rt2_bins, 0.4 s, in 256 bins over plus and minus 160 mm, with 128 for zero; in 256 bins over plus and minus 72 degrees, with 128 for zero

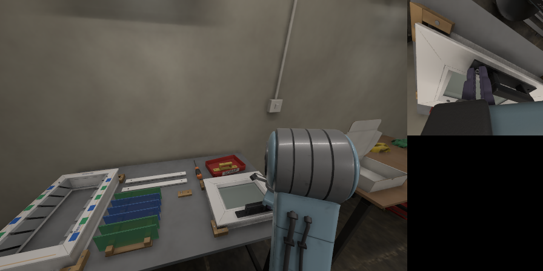R 371 -199 64, 0 -1 -100, -64 77 -1, 7. Camera 30 165 557, 90 -20 -40, -22 -98 0

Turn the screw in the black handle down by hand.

0 126 127 128 129 128 58 255
